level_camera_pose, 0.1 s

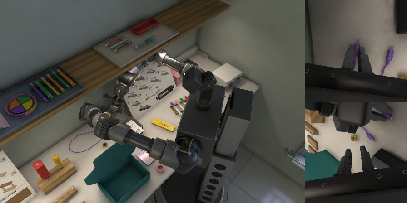R -243 1153 879, -34 81 -48, 12 54 83, 21. L -311 1257 928, 29 91 29, 51 11 -86, 11. Base. Camera 2030, 0 74 67, 100 0 0
R439788470466581452512554583021 L422814482529591529551511414011 B500500500

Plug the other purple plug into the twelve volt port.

R439789470461580455512553584021 L419805480529591531551512415000
